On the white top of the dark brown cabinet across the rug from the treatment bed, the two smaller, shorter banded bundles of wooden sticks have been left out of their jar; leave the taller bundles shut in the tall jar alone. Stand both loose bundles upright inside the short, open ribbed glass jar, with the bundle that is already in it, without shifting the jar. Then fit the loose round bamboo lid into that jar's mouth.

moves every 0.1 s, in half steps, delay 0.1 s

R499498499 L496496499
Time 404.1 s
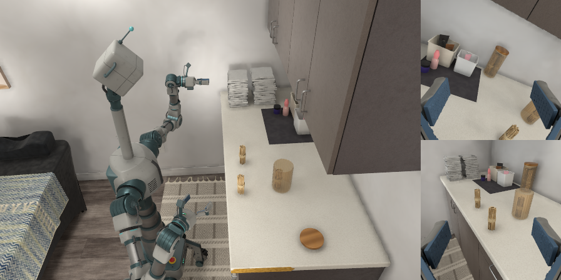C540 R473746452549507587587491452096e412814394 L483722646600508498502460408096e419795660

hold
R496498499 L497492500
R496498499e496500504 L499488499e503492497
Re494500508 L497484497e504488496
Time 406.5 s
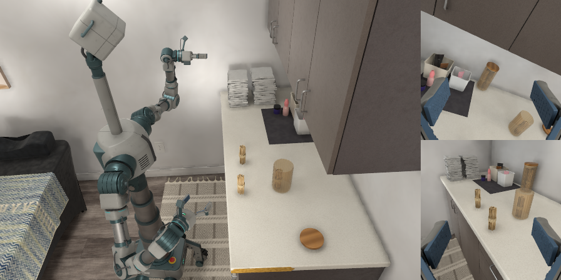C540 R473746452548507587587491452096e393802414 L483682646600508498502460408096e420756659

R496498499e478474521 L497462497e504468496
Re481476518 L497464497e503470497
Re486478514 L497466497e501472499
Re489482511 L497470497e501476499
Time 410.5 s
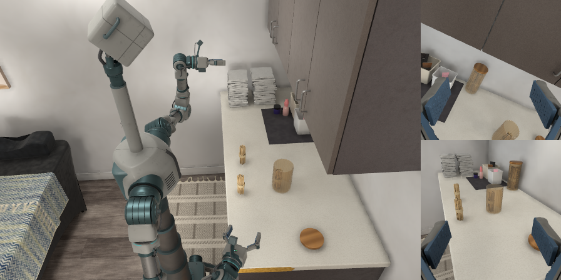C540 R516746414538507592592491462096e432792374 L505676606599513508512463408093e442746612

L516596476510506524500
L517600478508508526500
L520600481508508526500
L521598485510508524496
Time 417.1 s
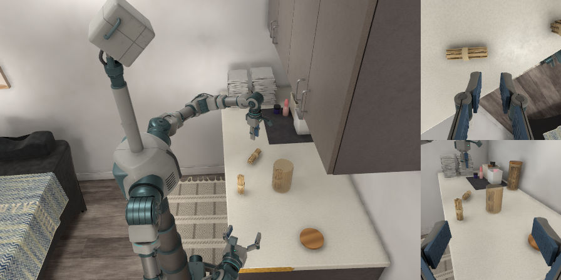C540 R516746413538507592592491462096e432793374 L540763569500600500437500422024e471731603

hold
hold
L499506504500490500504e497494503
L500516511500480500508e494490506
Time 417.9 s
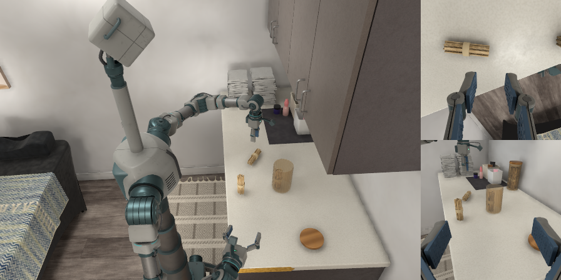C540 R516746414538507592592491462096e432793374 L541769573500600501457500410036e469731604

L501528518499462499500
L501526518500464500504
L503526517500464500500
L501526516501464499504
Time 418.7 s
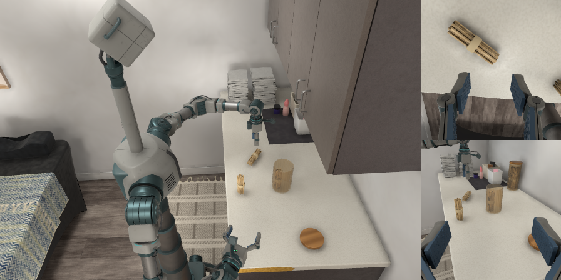C540 R516746414538507592592491462096e432793374 L543782581500600500511500401051e467735605

L500524517500464500500
L503524517500464500504
L503524517501462499500
L503526517501462499504
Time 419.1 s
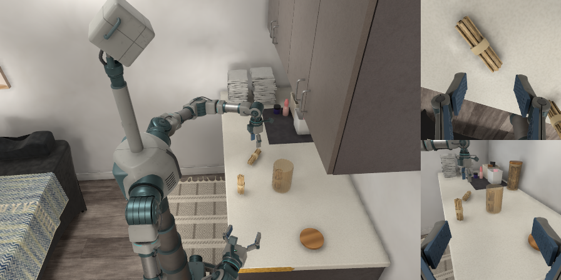C540 R516746414538507592592491462096e432793374 L544788586500600500538500408060e466737605

L503526517500464500500
L503524517500464500504
L501526518501464499500
L501528518501464499505
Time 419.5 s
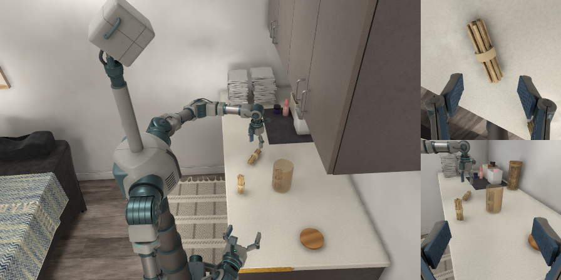C540 R516746414538507592592491462096e432793374 L545795590499600500562500422068e466739604

L501528518499464499500
L503526517499464499500
L503522514500470500500
L501516510500478500500
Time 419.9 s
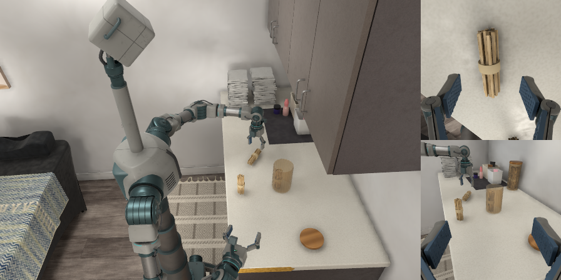C540 R516746414538507592592491462096e432793374 L545801594500600500581500441073e466741604

L499508504501488499500
L497500500501496499503
hold
hold
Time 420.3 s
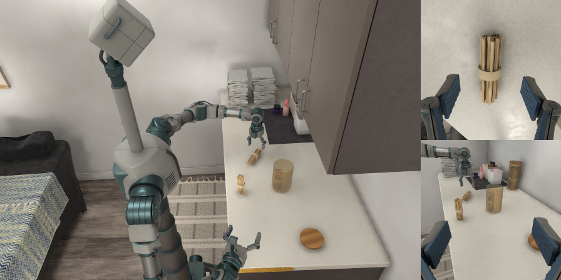C540 R516746414538507592592491462096e432793374 L546804595500600500585500448076e466742603

hold
hold
L499516499500500500495
L499536499500500500490
L499548499
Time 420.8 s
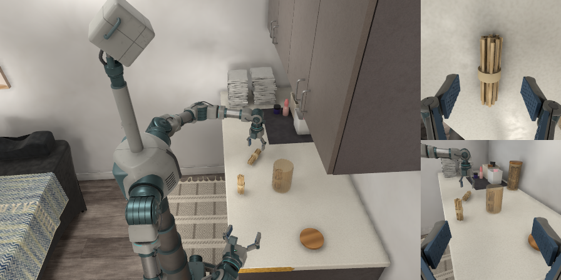C540 R516746414538507592592491462096e432793374 L546806595500600500585500447073e466743603

L499548499500500500495
L497542497
L497530497501500499496
L496524499
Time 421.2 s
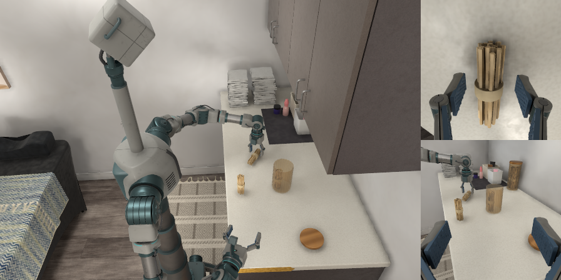C540 R516746414538507592592491462096e432793374 L546817595499600500585500447060e467747601

L497522497
L499512499
hold
hold
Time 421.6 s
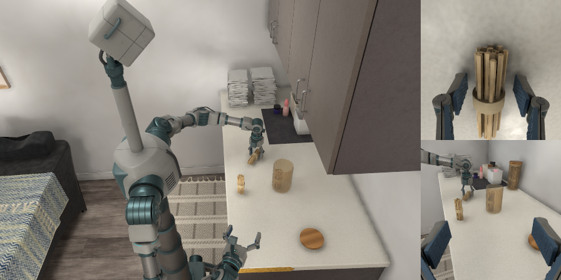C540 R516746414538507592592491462096e432793374 L546821595500600500585500447058e468749600

L497496500500500500466
hold
hold
hold
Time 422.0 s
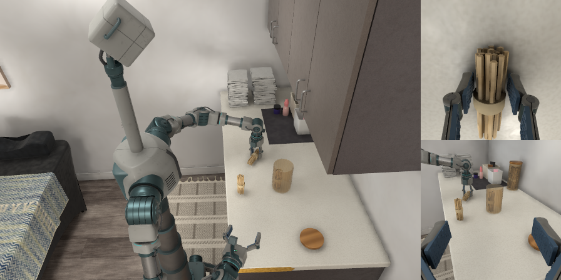C540 R516746414538507592592491462096e432793374 L546821595500600500585500447038e468749600

L497496497
hold
L499490499
L499468499
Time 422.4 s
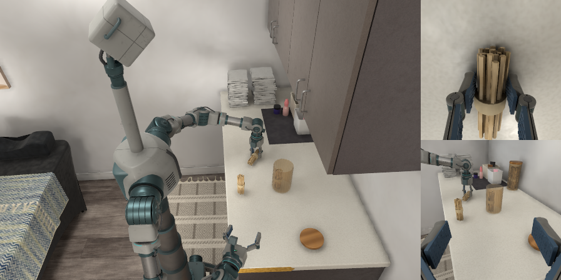C540 R516746414538507592592491462096e432793374 L546821595500600500585500447037e468749600

L499440499
L494412497500502497500
L493398496499506493500
L490418493497514486500
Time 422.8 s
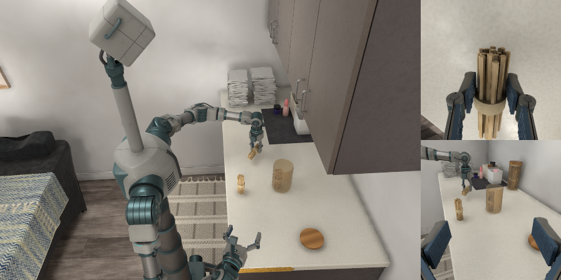C540 R516746414538507592592491462096e432793374 L546807595502600501584499446037e466745603

L486448488496522479500
L486474486496524473500
L486488486496526473500
L486494486496526473500
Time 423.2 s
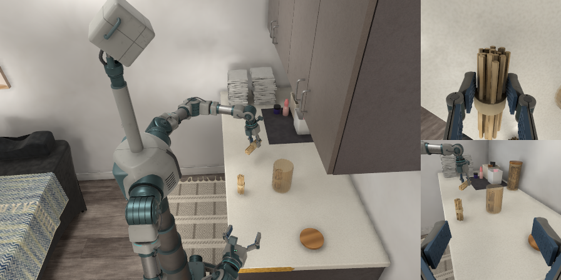C540 R516746414538507592592491462096e432793374 L543798593518598497574485434037e457739609

L487494487496526470500
L487494487496526470500
L486494486495526472500
L487492487496526473500
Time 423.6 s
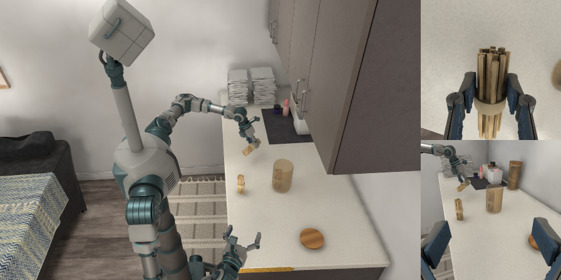C540 R516746414538507592592491462096e432793374 L541797590537592490555470422037e446735614

L487492487498526472500
L487494487496524470500
L489494489495524472500
L487494487496526473500
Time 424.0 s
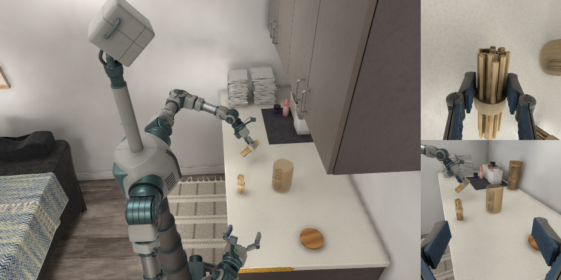C540 R516746414538507592592491462096e432793374 L539797588553582479532458415037e437729617

L487494487496526473500
L487494487498526472500
L487492487498526472500
L487492487496524473500
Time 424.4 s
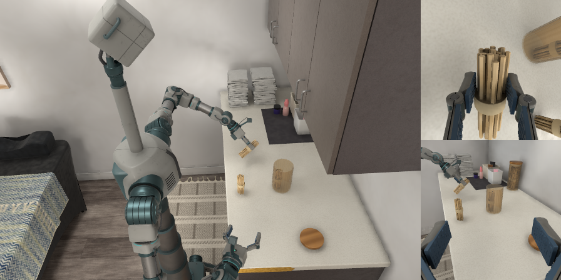C540 R516746414538507592592491462096e432793374 L537796585563570466506452412037e432725618

L489494489498522475500
L490494490499522476500
L490494490499522476500
L489492489498524475500
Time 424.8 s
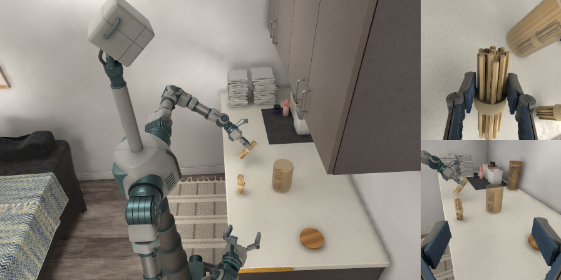C540 R516746414538507592592491462096e432793374 L535795584568557454483452414037e430723618

L487492487496524473500
L487492487496524470500
L487490487496526470500
L487490487498526472500
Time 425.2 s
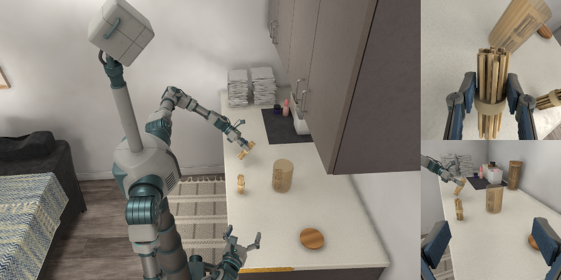C540 R516746414538507592592491462096e432793374 L533795582569542441459456420037e430725618

L485492487498526472500
L483494486498526472500
L486494486498526472500
L486492486496526470500e516530493
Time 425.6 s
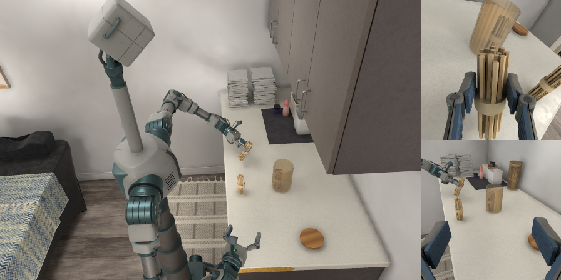C540 R516746414538507592592491462096e432793374 L530794579563527427436466431037e431730617

L483492486496524470500e517532492
L483492486498524472500e516536490
L482496487498526475500e517538489
L483494486496526473500
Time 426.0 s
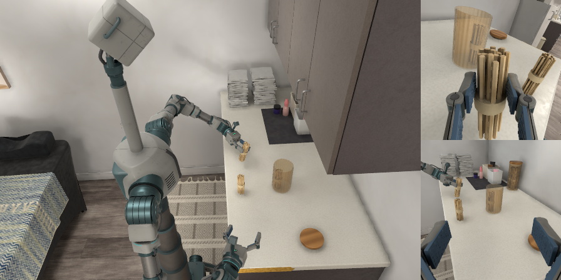C540 R516746414538507592592491462096e432792374 L527793577553513416418480446037e434737616

L482492484498526472500
L483492486498522477500
L490494490499512487500
hold
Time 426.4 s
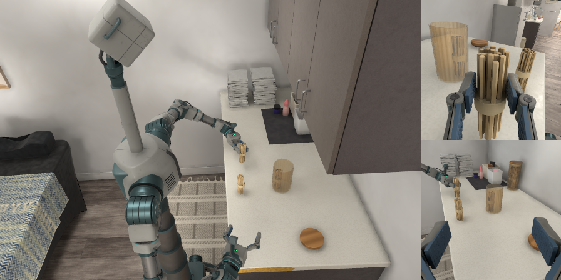C540 R516746414538507592592491462096e432793374 L524792574539503408408495461037e438744613

hold
hold
L496522496499504496500
L493546496499506493500
L494546494499506493500
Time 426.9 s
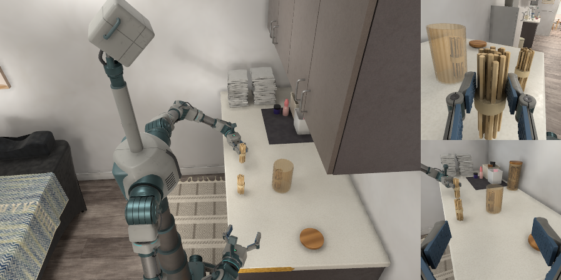C540 R516746414538507592592491462096e432793374 L524794574538502407407497462037e439747612

L496532496501504496500
L496524496
L496516496
L497510497
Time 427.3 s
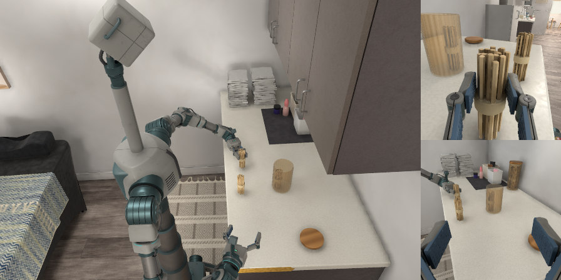C540 R516746414538507592592491462096e432793374 L523803574535500406406500465037e442754609

L499504499500500500538
hold
hold
L497496497
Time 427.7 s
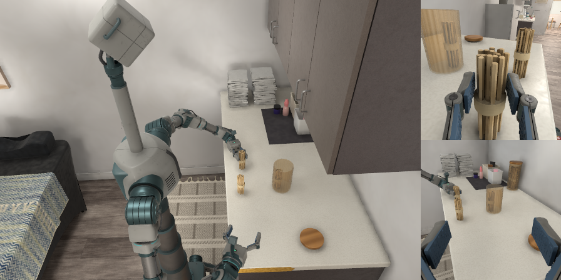C540 R516746414538507592592491462096e432793374 L523805574535500406406500465045e443756608

hold
hold
L497496503
L490490521
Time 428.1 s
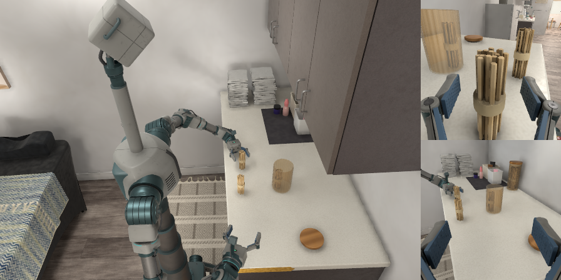C540 R516746414538507592592491462096e432793374 L523805573535500406406500465075e443756608

L481478541503500500500
L479452548511496506500
L481428541520492512500
L490418521525490515500
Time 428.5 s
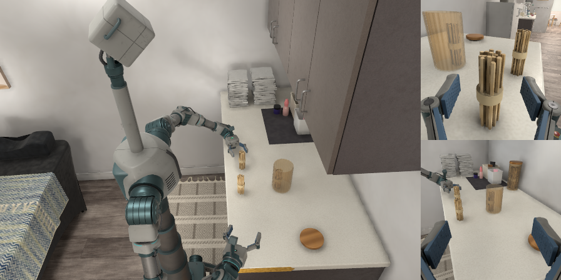C540 R516746414538507592592491462096e432793374 L520800581536504407407499464075e440750611

L494424503529490516500
L499442490529490516500
L502460487531490517500
L500476486531490517500
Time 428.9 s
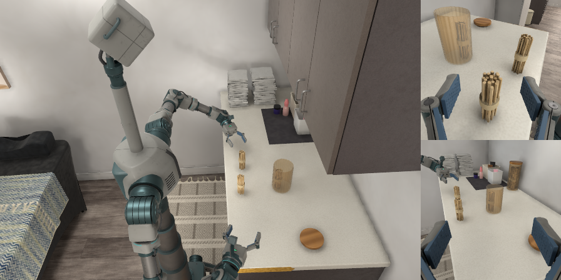C540 R516746414538507592592491462096e432793374 L519785583541527413410497456075e431727618

L500484486531490517500
L500488486529490516500
L500486486529488516500
L499488484531488517500
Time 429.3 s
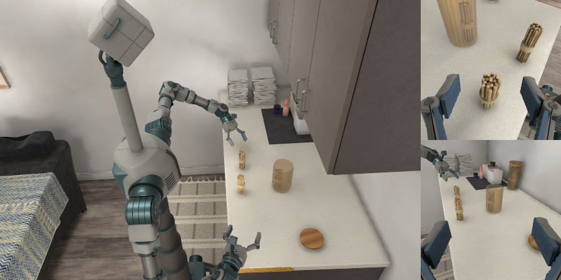C540 R516746414538507592592491462096e432793374 L520782581542551425414496449075e427716618

L499486484531490517500
L500486486529490516500
L499488487529488516500
L499488490525490515500
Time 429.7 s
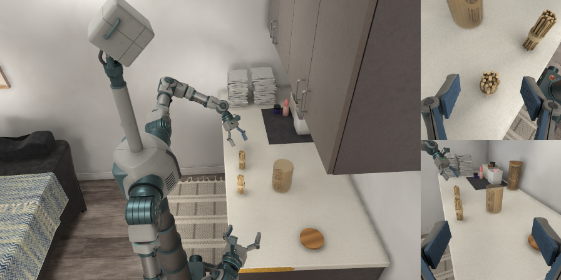C540 R516746414538507592592491462096e432793374 L521780578539572442419497441075e426710618

L500488492518492510500
L499492496510496504500
L497496497504498501500
hold
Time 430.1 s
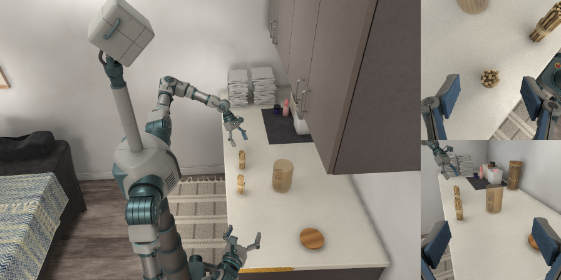C540 R516746414538507592592491462096e432793374 L521779576536582455423500437075e427709618

hold
L499502496507502504497
L502508493514502512495
L503514492520500517500
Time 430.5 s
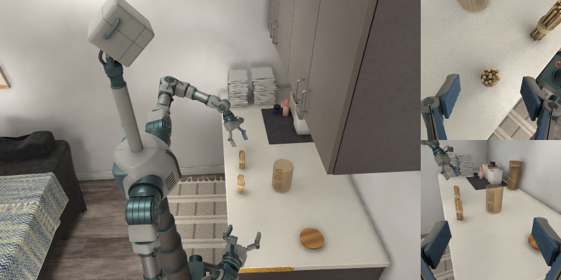C540 R516746414538507592592491462096e432793374 L521779576536582456423500436075e428710618

L506516492525498520497e538610494
L506516492528498520500e551608484
L507516490529500522497e563598476
L504518490529500522500e566582470
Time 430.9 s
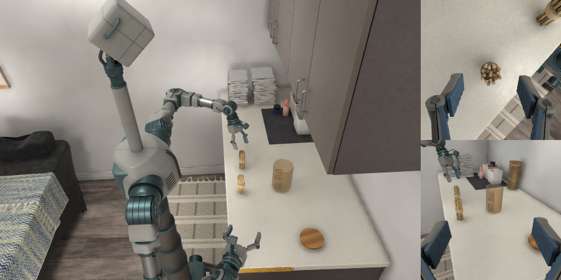C540 R516746414538507592592491462096e432793374 L522783574523593472423500437067e435730617

L506516489528500520496
L504518490525500520500
L503522492524500519494
L500526494518500513500
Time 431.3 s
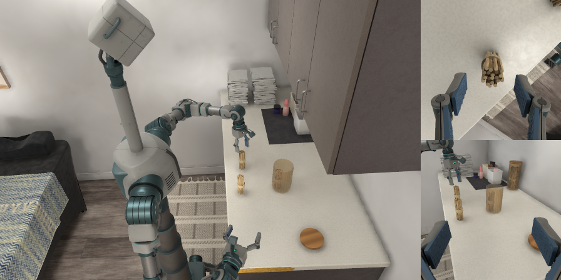C540 R516746414538507592592491462096e432792374 L524788573507599491423500437060e448744611

L499526496511500509500
L496516499
L496502499
hold
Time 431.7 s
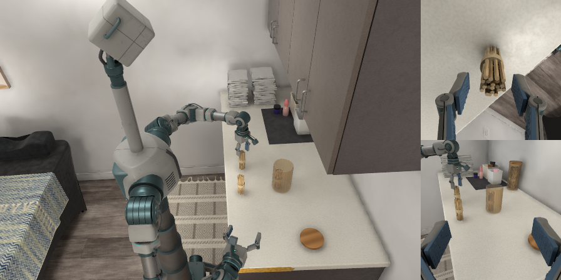C540 R516746414538507592592491462096e432792374 L524793572500600500423500437054e453748607

hold
L499500499
L499500499500500500470
hold
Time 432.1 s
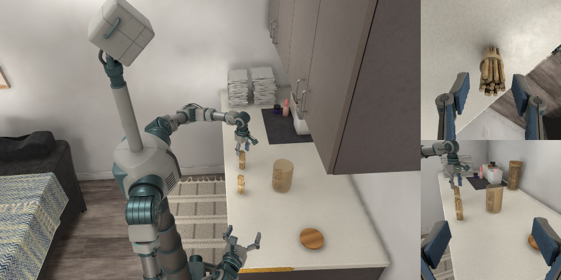C540 R516746414538507592592491462096e432792374 L524793572500600500423500437054e453748607

hold
hold
L497492500
L499470499500508500500
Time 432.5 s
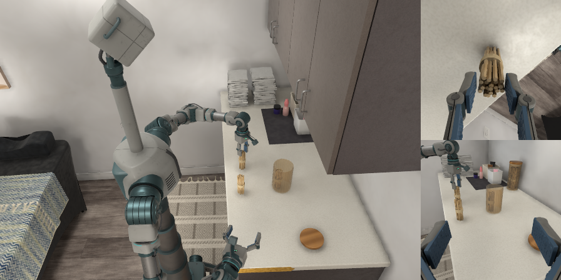C540 R516746414538507592592491462096e432792374 L524793572500600500423500437036e453749607

L501442496500514500500
L516416485501522499500e538476494
L530402474500528500500e558462488
L547404463501532501500e574452479
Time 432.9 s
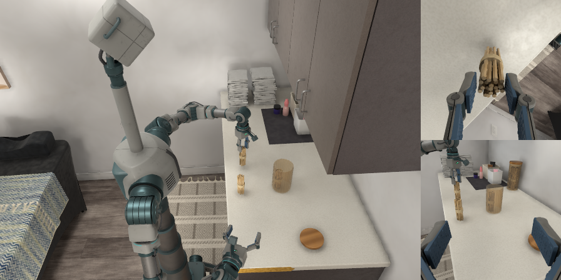C540 R516746414538507592592491462096e432793374 L526783571501600500417500445036e456745607

L557412456500532500500e580446470
L562416452500532500500e580438465
L562416452501532499500e574432462
L563424447501532496500e569434456
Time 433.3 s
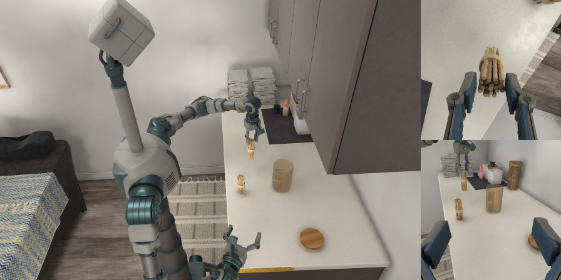C540 R516746414538507592592491462096e432793374 L538764563499600500406499466036e473733601

L567434443502534493500e560434453
L573454438502536487500e557434450
Re506502500 L576474432502534484500e550448446
L575490431503534483500
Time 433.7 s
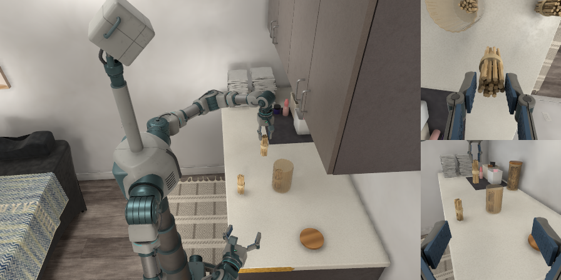C540 R516746414538507592592491462096e432792374 L553751551503600501400503491036e487718591

L573494432503532480500
L560500444502526482500
L545500457500520486500
L523500478500512492500
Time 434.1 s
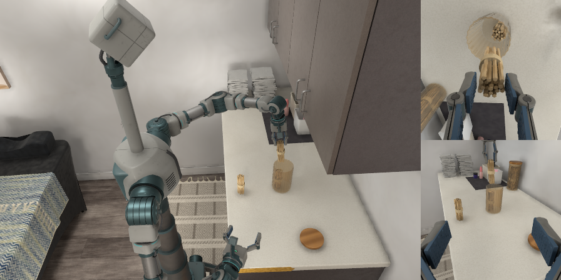C540 R516746413538507592592491462096e432793374 L569750537515599501402514514036e496715579

hold
hold
hold
hold
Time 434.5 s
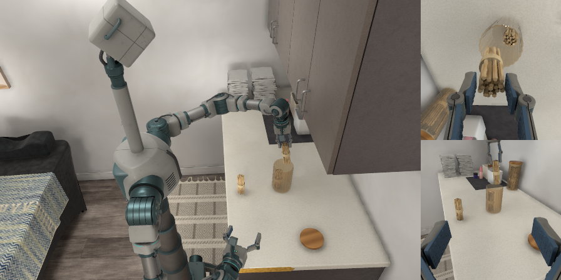C540 R516746413538507592592491462096e432793374 L572750534518598501404518519036e497715577

hold
hold
L496500504
hold
hold
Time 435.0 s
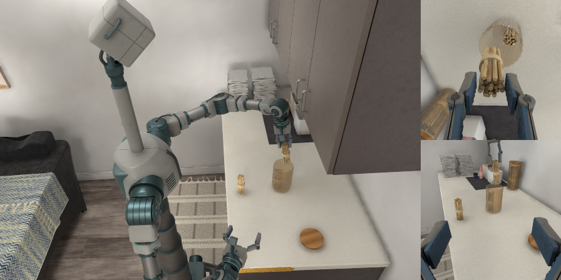C540 R516746413538507592592491462096e432793374 L572750534518598500403518519036e497715577

hold
L499498504500496500500
L498502507499494501500
L498512507
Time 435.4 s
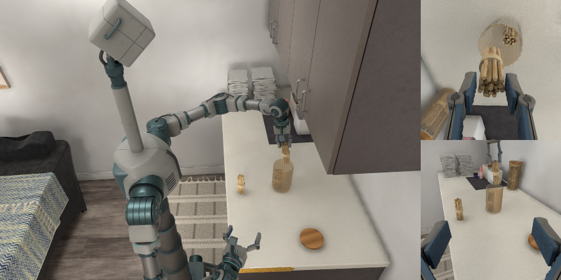C540 R516746413538507592592491462096e432793374 L572751535518598501403518518036e497715577

L499522504500498503500
L501528501
L504530501500500503500
L506532503499500504500
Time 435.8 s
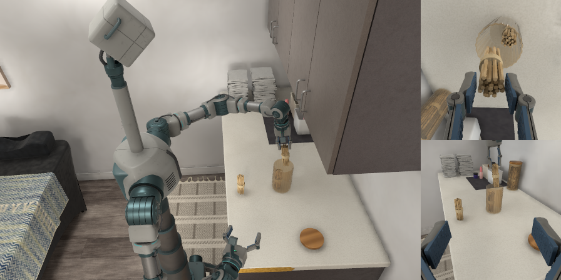C540 R516746413538507592592491462096e432793374 L573755535516599501403516516036e497717577

L507536502498500507500
L507536504500500508500
L506540506500500511500
L503546506501500513500
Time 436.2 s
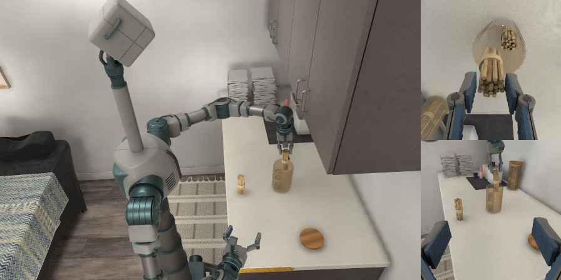C540 R516746413538507592592491462096e432793374 L575764536511599500402511516036e499720574

L500550506500500511500
L498548507500500508500
L493548507500500506500
L490544504500500503500
